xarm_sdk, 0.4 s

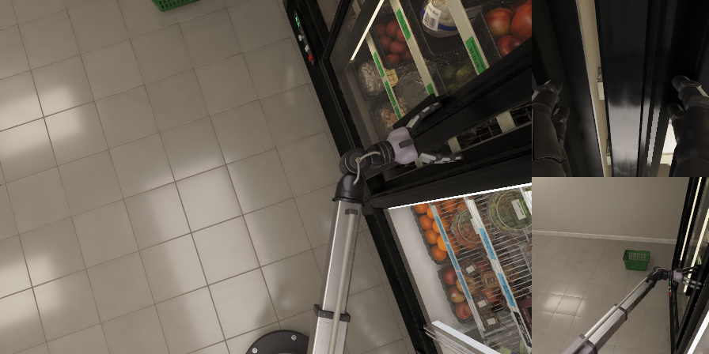R 130 -1077 1221, -70 -71 0, 71 -70 0, 126, tips 18 -74 147, 18 68 149, -18 68 149, -18 -74 147. Camera 434 -648 2219, 6 -12 -99, -90 -44 0
arm.set_servo_cartesian([129.6, -1076.9, 1220.6, -50.2, 90.0, 175.3])
arm.set_gripper_position(849)
arm.move_thumb(18.4, -73.9, 146.7)
arm.move_index(18.4, 68.0, 148.8)
arm.move_middle(-18.4, 68.0, 148.9)
arm.move_ring(-18.4, -73.7, 146.7)

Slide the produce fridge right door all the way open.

arm.set_servo_cartesian([171.1, -1137.2, 1218.7, -115.0, 89.9, 121.7])
arm.set_gripper_position(850)
arm.move_thumb(18.4, -73.8, 146.7)
arm.move_index(18.4, 94.7, 134.9)
arm.move_middle(-18.4, 96.0, 134.5)
arm.move_ring(-18.4, -73.6, 146.7)
